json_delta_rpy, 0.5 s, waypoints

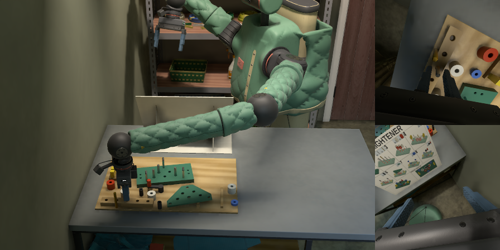R 550 -21 329, 33 27 -90, 64 -77 0, 110. L 967 519 53, 0 0 -100, -33 -95 0, 26. Base. Camera 1322 1781 1140, -36 -77 -53, -90 44 -2

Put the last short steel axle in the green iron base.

{"right": {"position": {"x": -0.2, "y": -0.2, "z": 0.2}}, "left": {"position": {"x": -0.3, "y": -1.2, "z": -1.9}, "rotation": {"roll": 0.4, "pitch": 0.2, "yaw": 0.0}, "grip": 0.00}}
